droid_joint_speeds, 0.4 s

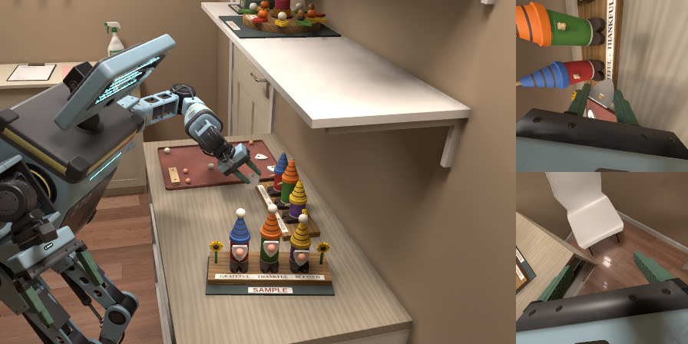R joints 148 101 -80 134 -93 97 -136, 367 -471 267, 55 -14 -82, -25 -97 0, 110. L joints 110 79 -90 135 -143 81 -12, 487 402 88, 63 32 -71, -71 -15 -69, 43. Torso joints 374. Base. Camera 840 -1062 920, -20 86 -48, 97 25 5

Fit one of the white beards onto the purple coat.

[0.00, 0.00, 0.01, 0.00, 0.01, 0.01, 0.00, 0.00, 0.22, -0.75, -0.14, -0.39, 0.00, -0.05, -1.42, 0.69, -0.002, 0.000, 0.000, 0.000]
